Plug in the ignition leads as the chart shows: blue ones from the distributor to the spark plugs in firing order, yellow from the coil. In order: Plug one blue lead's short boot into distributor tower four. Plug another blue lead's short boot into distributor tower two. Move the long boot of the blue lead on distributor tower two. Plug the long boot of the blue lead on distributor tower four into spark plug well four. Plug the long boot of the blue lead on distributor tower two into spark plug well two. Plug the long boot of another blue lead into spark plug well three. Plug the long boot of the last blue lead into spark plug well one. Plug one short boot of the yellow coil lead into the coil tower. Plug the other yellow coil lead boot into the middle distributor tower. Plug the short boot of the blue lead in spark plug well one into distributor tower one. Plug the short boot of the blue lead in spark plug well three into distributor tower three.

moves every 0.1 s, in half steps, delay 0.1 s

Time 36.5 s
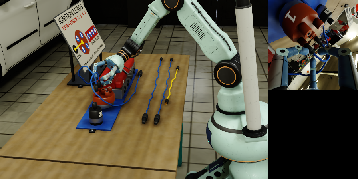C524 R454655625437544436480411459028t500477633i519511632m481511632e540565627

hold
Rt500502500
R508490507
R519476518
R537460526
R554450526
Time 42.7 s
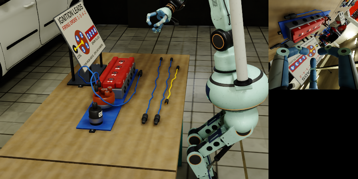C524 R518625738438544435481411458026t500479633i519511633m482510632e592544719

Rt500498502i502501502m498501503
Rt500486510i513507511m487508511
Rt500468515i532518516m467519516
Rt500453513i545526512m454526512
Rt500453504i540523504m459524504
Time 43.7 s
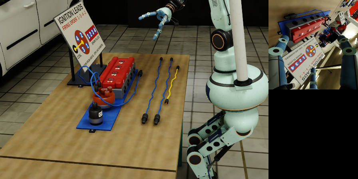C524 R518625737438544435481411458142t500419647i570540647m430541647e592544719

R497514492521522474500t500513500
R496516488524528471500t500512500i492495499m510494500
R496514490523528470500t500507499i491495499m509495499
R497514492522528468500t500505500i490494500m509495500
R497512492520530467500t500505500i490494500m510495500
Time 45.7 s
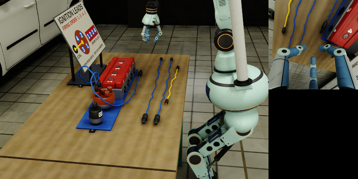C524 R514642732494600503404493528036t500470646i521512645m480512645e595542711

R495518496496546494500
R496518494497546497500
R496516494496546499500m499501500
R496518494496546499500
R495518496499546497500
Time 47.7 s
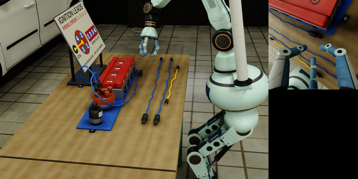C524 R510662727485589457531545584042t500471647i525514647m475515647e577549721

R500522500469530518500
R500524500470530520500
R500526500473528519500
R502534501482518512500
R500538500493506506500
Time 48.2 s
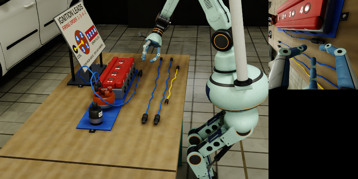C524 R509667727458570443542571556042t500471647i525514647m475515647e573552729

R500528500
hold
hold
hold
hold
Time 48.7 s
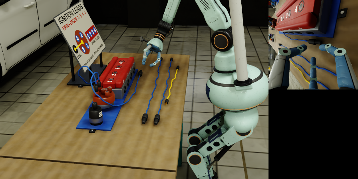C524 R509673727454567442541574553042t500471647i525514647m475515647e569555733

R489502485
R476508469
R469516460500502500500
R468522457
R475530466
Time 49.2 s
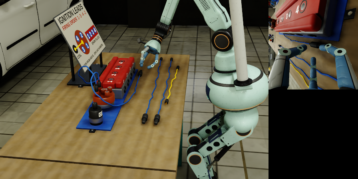C524 R505675721454567442542574553042t500471647i525514647m475515647e567556731

R484534476
R491530490
R497524497
R500514500499500502500
hold
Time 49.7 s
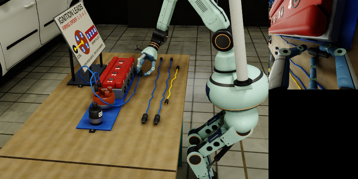C524 R501683716454567442542574553041t500471647i524514646m475515647e560561731

hold
Ri502502501
hold
Ri502503501m499502501
Ri503503501m499503501
hold
Ri503504501
R499502497m498503501
R500504496498500499500i504504501m498504501
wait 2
Rt500506500i497500501m504499501
Rt500504499i497499499m503499499
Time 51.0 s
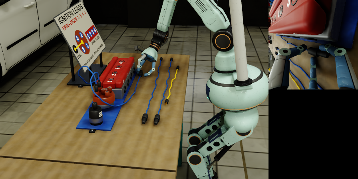C524 R501683715454567442541575552040t500471647i525513646m476514646e559561732

Rt500513495i484492493m515491493
Rt500523489i471485483m528484483
Rt500528485i466481476m533481476
Rt500522487i472484480m529484479
hold
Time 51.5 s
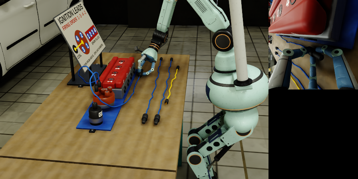C524 R501683715454566441541575552018t500483643i515508642m485507643e559562732

Ri473486481m528486480
hold
hold
R506482502503500499500
R513462505
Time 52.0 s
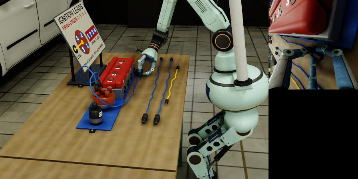C524 R501683715454567441542575552017t500484643i515508643m485508643e559562732

R520444519502498501500t500518489i472485479m529485478
R521436534500494500500
R523432550500492500500
R525438562498492499500
R523444572498492499500t500517490
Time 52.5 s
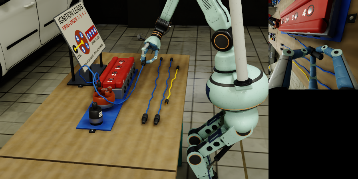C524 R507667724456567441539574555016t500485642i515508643m485508643e571553729

R523450578501490498500
R521460582501488498500
R522468586500488500500
R518486591500490500500
R515504592500490500500t500517491i471485478m530486478
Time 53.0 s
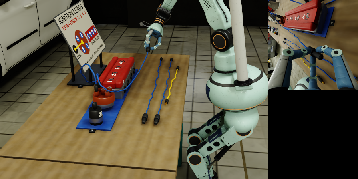C524 R513655746462568437534574558016t500485642i515508643m485508643e576552734

R509528585498488499500
R504546581500490500500
R503560574500492500500
R503568564500492500500
R500572548500494500500
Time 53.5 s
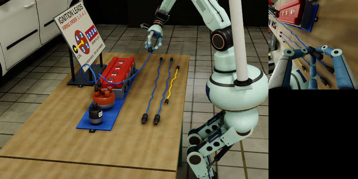C524 R516666768468567433529574560017t500485642i515508643m485508643e569564752

R501570530502496501500
R500558515
R500542504i470486478m530486477
R500522500
hold
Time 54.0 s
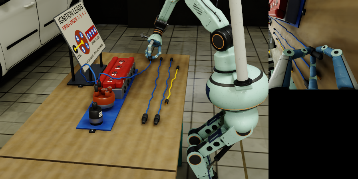C524 R516682774470567432527574561016t500485642i515508643m485508643e564576763

hold
hold
Rt500514493i475488483m526488483
Rt500505498i490495495m511495495
Rt500499500i501500500m499500500
Rt500498500i501501500m499501500
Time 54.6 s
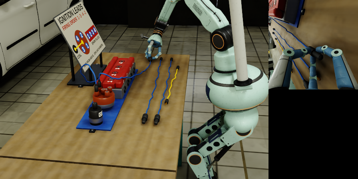C524 R516682774470567432527574562018t500484643i515508643m484508644e564577763

hold
hold
Ri501500500m500501500
Rt500496502i504502502m497502501
R500498500t500494503i505503502m496503502
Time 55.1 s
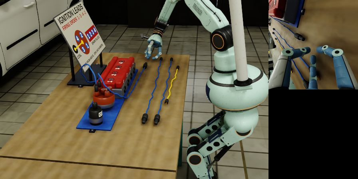C524 R516682774470567432527574562021t500483643i516509643m483509644e564577763

R501486503t500493503i505503502m495503502
R502470505i503502502
R505452509t500497501
R506438511i501501501m499501501
R506434513
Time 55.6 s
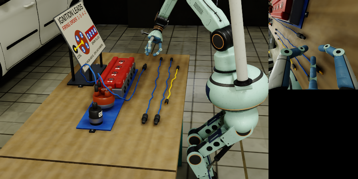C524 R517674775470567433527574562034t500475646i522512647m478512646e566573762

R504440512
R503464508
R501488503
R500498500
hold
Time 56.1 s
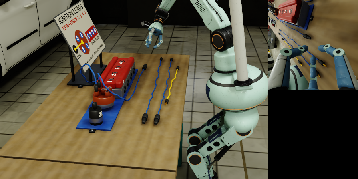C524 R517664778470567433527574562035t500475646i522513647m478513647e569568758

R498500499
R482498497
R461496495
R439496491500498500500
R421494488
R405492486498498499500
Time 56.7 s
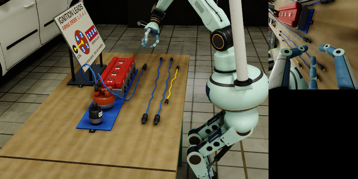C524 R510663776471567432527574562035t500475646i522513647m478513647e566570758

R398490485
R395490484499498502500
R395492484499498502500
R395502484499498502500
R396512484499498502500
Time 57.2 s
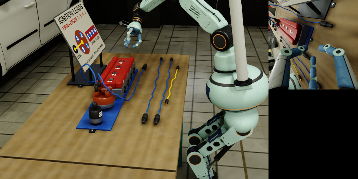C524 R482660772473567431526574562035t500475646i522513647m478513647e554582758

R410530488
R431546490499500502500
R459552494
R484548498
R496530500
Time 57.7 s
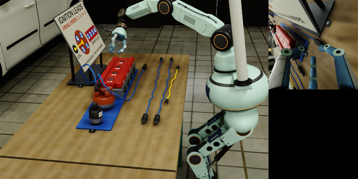C524 R461669769474567430524574562035t500475646i522513647m478513647e542602760

hold
hold
hold
hold
R494504487
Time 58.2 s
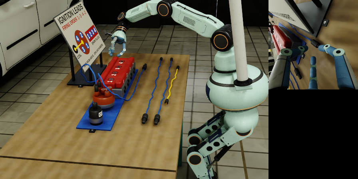C524 R461673769473567430524575562035t500475646i522513647m478513647e541604760

R487510473
R482518465503502499500
R484526465503504499500
R489532474
R493534486
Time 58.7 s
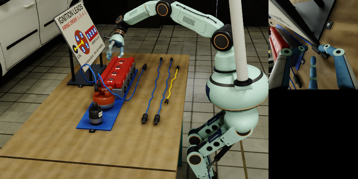C524 R457678761473567431526574562035t500475646i522513647m478513647e540603757

R495530496
R498520499
hold
R500502500
hold
Ri501501500
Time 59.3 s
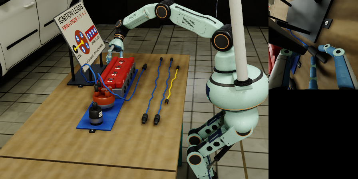C524 R456683760472567432526574562035t500475646i522512646m478512646e538606757

Rm499501500
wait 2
R501504498499502502500
R501506498i501502501
hold
Rm499502501
Rm499503501
Ri501503501
Rt500504500i496500501m503500501
Ri496499501m503499501
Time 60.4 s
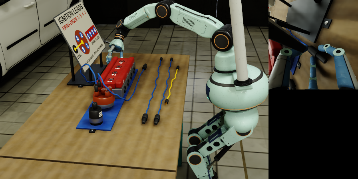C524 R456683760471567432525574562034t500475646i522512646m478512646e538605757

Rt500504500i496499500m504499500
Rt500504500i495499500m505499500
Rt500502499i495498498m504499498
Rt500511495i484492492m516492492
Rt500520489i472485481m528486482
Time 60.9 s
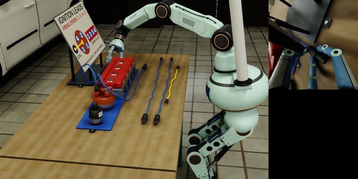C524 R456684760471567432526574562024t500480646i518509647m482509646e538605757

Rt500526484i466482473m534482474
R500502500t500523486m534483474
Ri467486475m535483473
Rt500520489
Ri468487476
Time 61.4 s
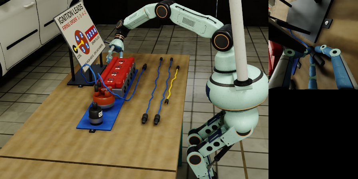C524 R456684760471567431525575562017t500486642i515505644m482507645e538605757

Rt500519489
R501504503
R507498509
R516490519i467488476m536484472
R525486534501504498500
R535486546501510498500
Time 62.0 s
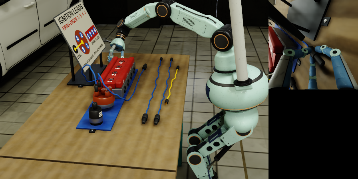C524 R459682763471567432526574562017t500486642i515505644m482508645e539604757

R543490554500516500500
R548494558500518500500t500518490i466489476
R544500556500514500500
R536506549500510500500
R527512535
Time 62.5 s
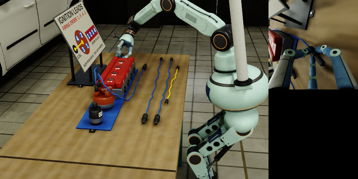C524 R470681778462567436534574557016t500487643i515506644m482508645e547597763

R517514522
R508510512
hold
Rt500517491i466489475m536484472
hold
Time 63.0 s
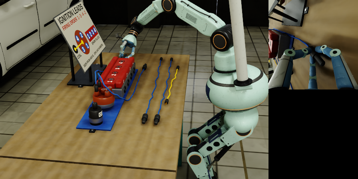C524 R473683782462567436535574557016t500487643i515506644m482508645e549598766

R500500500t500513494i474489483m529487481
Rt500504498i490497496m511495495
Rt500499499i501500500m499500500
Rt500497499i502502500m498501500
Rt500497500i503502500m497502500
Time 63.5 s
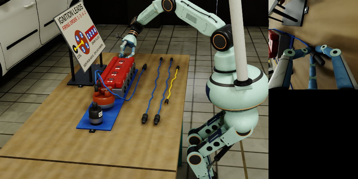C524 R473683782462567436535574557020t500485643i517507645m480509646e549598766

hold
hold
Rt500498501i502502500
Rt500495502i503503501m500502500
Rt500494502i503504501
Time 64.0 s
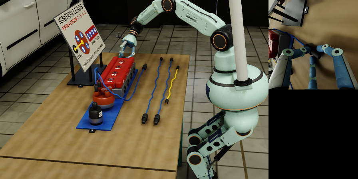C524 R473683782462567436535574557026t500482644i519509645m478510646e549598766

R500496500t500494502
R501484503m499501501
R503468503t500497501
R506450507
R507438509
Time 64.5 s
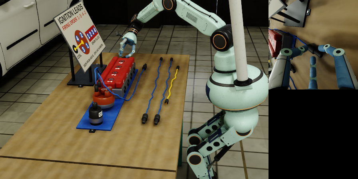C524 R474678783462567436535574557035t500475646i522512646m477512647e549596766

R508436512
R508440512
R503464508i501501500
R501490503500500500500
hold
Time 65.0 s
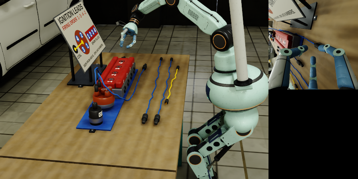C524 R475665785461567437535574557035t500474646i522513646m477513647e553590764

hold
R510494491506484496500
R521488485511466494500
R522488483515458495500
R520490487515458495500
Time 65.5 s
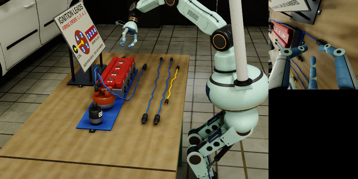C524 R479663783473572435527570567036t500474646i523513646m477512647e552590764

R519488486515458495500
R519490486515456495500
R517490485516456498500
R514490486515458500500
R514490486513456501500
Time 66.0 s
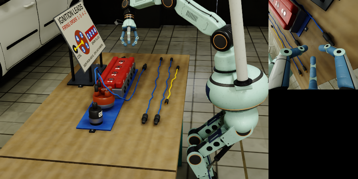C524 R484661780501581442498558581036t500474646i523513646m477512647e548592760

R514492486513456501500
R514492486512456503500
R513492484511456504500
R513492484511454504500
R512492486509456504500
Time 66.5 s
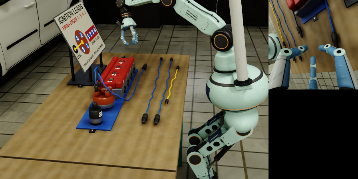C524 R489659776520588456462548579036t500474646i523513646m477512647e545588753

R511490483507456503500
R511492483507456505500
R507492481505454504500
R505492483504454501500
R499494480502454501500
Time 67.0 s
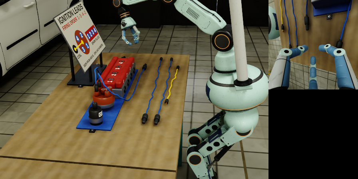C524 R492656772532591473430542558036t500474646i523513646m477512647e545582745

R495496481502456501500
R490498483500456500500
R484500485500454500500
R483502489499454497500
R482502491500456496500
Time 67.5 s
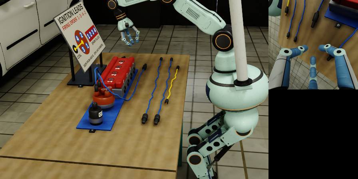C524 R489656768540591489412541523036t500474646i523513646m477512647e542581739

R480504490500456496500
R480504492500456494500
R481504494501456492500
R481506493501456492500
R480504492502454490500
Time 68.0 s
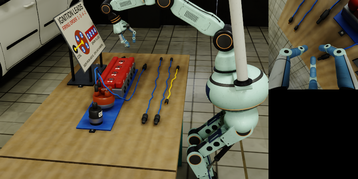C524 R484656767546588508413547485036t500474646i523513646m477512647e537586734

R479504494504456489500
R479508494506458490500
R481508494506456490500
R481508494509456488500
R480508492509456488500
